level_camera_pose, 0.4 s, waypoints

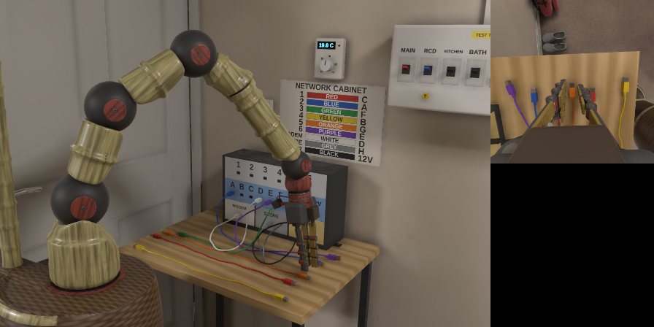R 179 622 1295, 14 99 -10, -58 0 -81, 23. Camera 678, 0 25 97, 100 -1 0
R545656574514599490442500419023

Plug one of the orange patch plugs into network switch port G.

R543661575514598490443500418023
